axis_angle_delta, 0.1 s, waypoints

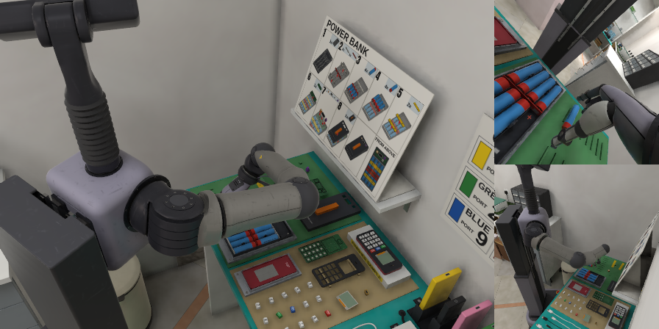R 398 -24 56, 0 -1 -100, -88 48 0, 54, tips 13 -6 105, 12 84 105, 5 37 61, -8 34 54. Base. Camera -285 -596 1052, 59 45 -67, 61 -79 0

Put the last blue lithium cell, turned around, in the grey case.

position: -0.7 3.1 -1.6; rotation: 0.44 -0.16 0.88 0.7; gripper: 5.4; thumb: 0.0 -0.1 0.0; index: 0.0 0.1 0.0; middle: 0.0 0.0 0.1; ring: 0.0 0.0 0.1
base: 0.0 0.1 0.0
